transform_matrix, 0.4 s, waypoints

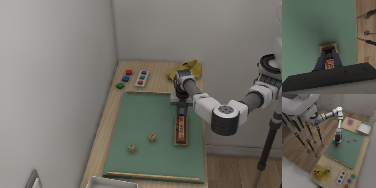R 603 -48 909, 0 -1 -100, -100 1 0, 23. Base. Camera 633 1140 1980, 11 -77 -62, -99 -11 -4
matrix: -0.011 -1.000 -0.001 0.603 -1.000 0.011 -0.008 -0.048 0.008 0.001 -1.000 0.909; gripper: 0.023
base: 0.000 0.000 0.000

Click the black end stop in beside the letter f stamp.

matrix: -0.011 -1.000 -0.013 0.603 -1.000 0.011 -0.003 -0.049 0.003 0.013 -1.000 0.909; gripper: 0.040
